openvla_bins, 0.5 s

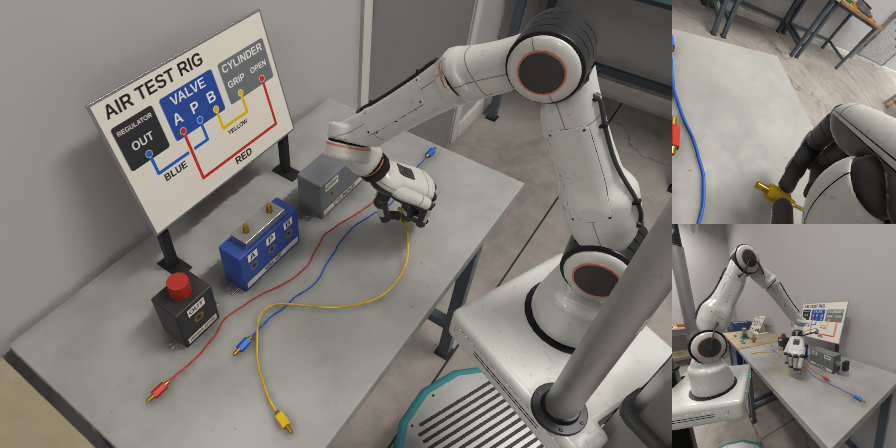R 154 -9 1259, 0 68 73, 99 -10 9, 0, tips 24 50 155, 26 79 157, 9 62 97, -14 58 86, -31 57 78. Base. Camera 957, 0 -68 -74

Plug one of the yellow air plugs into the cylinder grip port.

118 127 123 137 102 107 0 128 130 127 129 126 127 128 129 127 129 128 127 128 128 127 128 128 128
